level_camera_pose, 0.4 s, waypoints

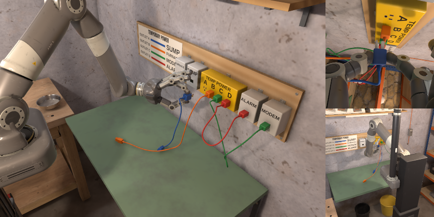R 87 535 874, 98 5 -21, 7 -99 9, 18, tips 0 -22 175, 30 95 176, 0 19 177, -30 94 176. Camera 887, 0 57 83, 100 1 0
R522634469598505479507401509018t500500500i500500500m500500500r500500500

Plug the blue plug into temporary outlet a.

R530632472597504478506401509003t500529486m500456474
